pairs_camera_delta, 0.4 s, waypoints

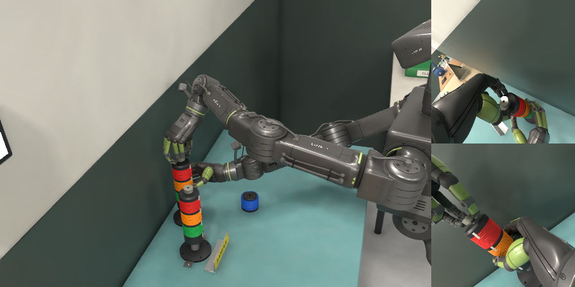R -100 127 1434, -76 53 -38, -61 -38 69, 50, tips 15 14 124, 20 78 125, 3 80 125, -12 79 121, -28 88 110. L -107 37 1379, 6 85 53, 79 -36 49, 35, tips 15 -22 124, 24 -72 125, 6 -71 125, -10 -40 66, -21 -39 59. Base. Camera 1798, -6 -85 -53

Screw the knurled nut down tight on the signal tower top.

R: position x=+0 y=+0 z=+0 rotation rx=-0.1 ry=+0.0 rz=+0.0 grip=-14 thumb thumb_x=+2 thumb_y=+40 thumb_z=-13 index index_x=+0 index_y=-21 index_z=-5 middle middle_x=+1 middle_y=-13 middle_z=-3 ring ring_x=+0 ring_y=-6 ring_z=+0 little little_x=+0 little_y=+1 little_z=+0 | L: position x=-1 y=+0 z=+1 rotation rx=+0.0 ry=+0.1 rz=+0.0 grip=+1 thumb thumb_x=+0 thumb_y=+0 thumb_z=+0 index index_x=-1 index_y=-1 index_z=+0 middle middle_x=+0 middle_y=+0 middle_z=+0 ring ring_x=+0 ring_y=+0 ring_z=+0 little little_x=+1 little_y=+0 little_z=+0 | base forward=+0 left=+0 turn_left=+0.0
